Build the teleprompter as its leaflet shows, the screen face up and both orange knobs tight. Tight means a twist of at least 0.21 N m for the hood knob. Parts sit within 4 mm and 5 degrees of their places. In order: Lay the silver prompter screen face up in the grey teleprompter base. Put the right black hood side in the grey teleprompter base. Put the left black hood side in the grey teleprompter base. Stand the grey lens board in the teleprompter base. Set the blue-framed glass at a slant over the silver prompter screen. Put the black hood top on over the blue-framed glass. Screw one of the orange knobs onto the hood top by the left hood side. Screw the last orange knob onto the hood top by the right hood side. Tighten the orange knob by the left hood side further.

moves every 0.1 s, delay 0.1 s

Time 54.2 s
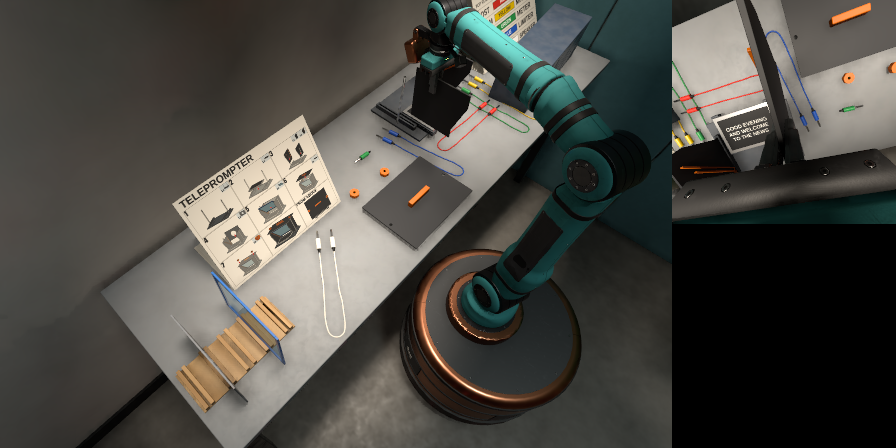C557 R576708508504600494425499434005

R480506567503497502500
R467511558503496502500
R455519540504495503500
R450524523503495503500
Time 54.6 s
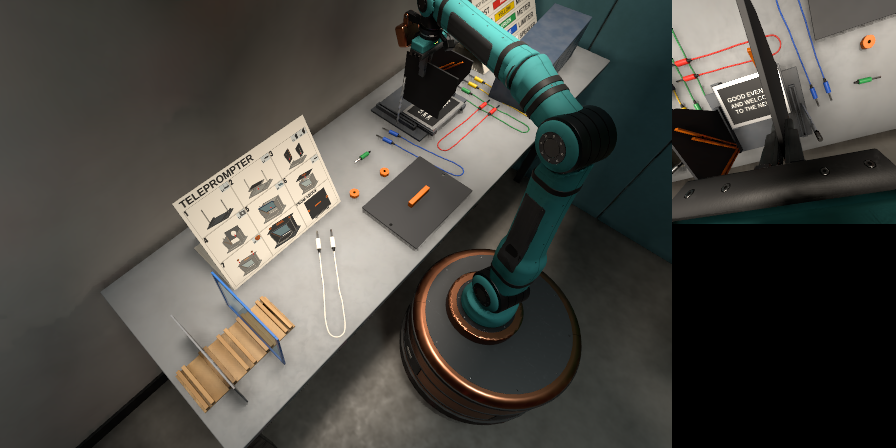C557 R569711530503600497427500432005

R456526509503495502500
R468524502
R483516499501498501500
hold
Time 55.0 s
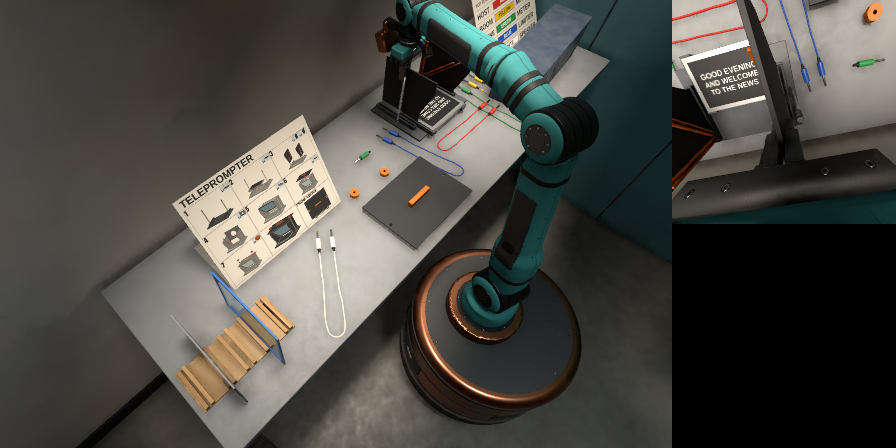C557 R556720534501600500430500428005

R498501499
hold
hold
hold
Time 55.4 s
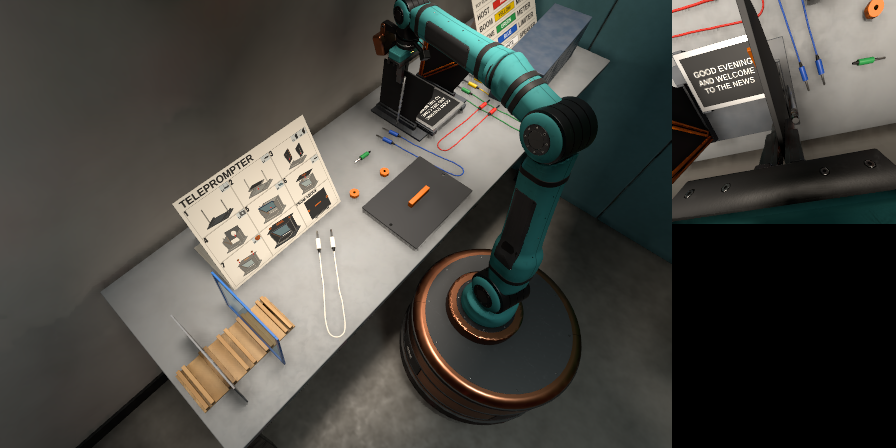C557 R555721534500600500430500428005

hold
R499499497
hold
hold
hold
